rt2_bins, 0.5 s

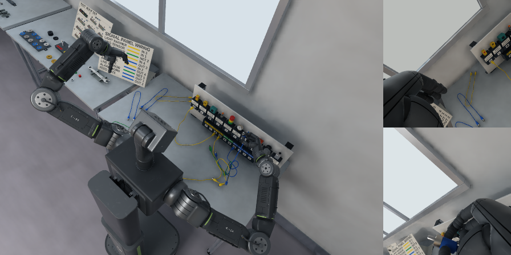R 482 -185 481, -13 99 -6, 98 12 -17, 3, tips 13 28 90, 16 48 92, 5 38 53, -9 36 47, -19 35 43. L 289 444 587, 0 0 -100, -100 0 0, 81, tips 13 10 103, 18 -89 104, 3 -90 105, -11 -90 102, -24 -88 86. Base. Camera -249 -359 1390, 52 32 -79, 66 -74 13

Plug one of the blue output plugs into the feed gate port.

0 127 128 187 128 128 128 255 127 127 129 128 127 127 128 128 128 128 128 128 128 128 128 128 128 128 128 128 128 0 128 128 128 128 128 128 128 128 128 128 128 128 128 128 128 128 128 128
